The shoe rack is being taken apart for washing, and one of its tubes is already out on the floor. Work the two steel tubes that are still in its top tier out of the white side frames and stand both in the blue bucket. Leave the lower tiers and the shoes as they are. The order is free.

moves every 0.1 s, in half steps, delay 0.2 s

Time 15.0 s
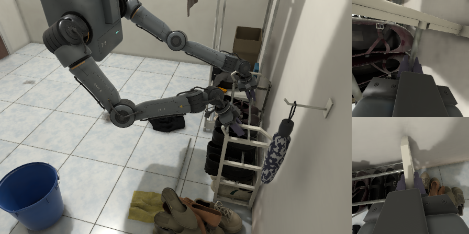C540 R573689448562576484475500403022e450658442 L609709535541591490588458477014e503632556

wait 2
R497500495503500501500
R497500488506500498500
R494500485509500499500
R494502480512500497500
R497502488506500498500
R495502489506500498500 L500500500
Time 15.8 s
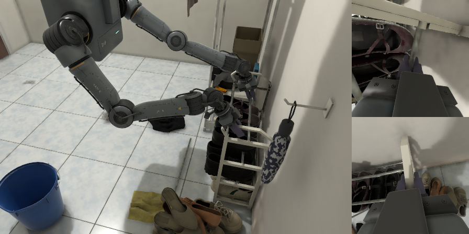C540 R572689446563576487475504403022e449659442 L609709536541591490588458477014e503632556

R495502486509500499500
R495502486 L500500500500500500500
R496502491504500499500 L500500500
R497502492504500499500
hold
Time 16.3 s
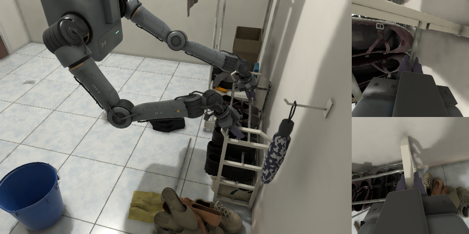C540 R572689444564576490475509404022e448660443 L609709535541591489588458477014e503632556

hold
L500500500500500500526
hold
hold
hold
hold
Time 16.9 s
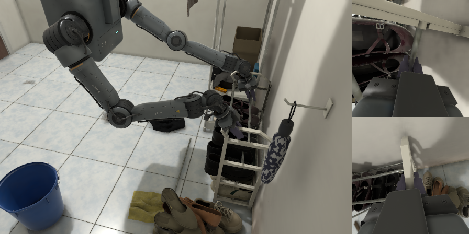C540 R572689444564576491475509404022e448660443 L609709535541591489588458477014e503632556

hold
L497500495
L493492497502504499500
L488480501504510499510
L480462502509518499500
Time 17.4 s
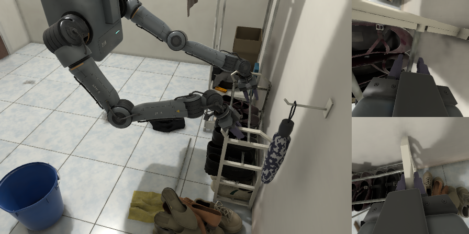C540 R572689444564576490475509404022e448660443 L609709536541591490588458477040e503632556

L475448505512526497500
L474446508512530497500
L475448513515532497500
L478450517515532497500
L478452517513532498500
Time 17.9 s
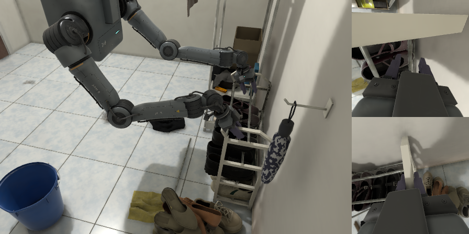C540 R572689444564576491475509404022e448660443 L604696538541590489579459454050e494643554

L478454517515532497500
L478454517514532495500
L479456519512532497500
L482460520513530498500
L485468525515530497500
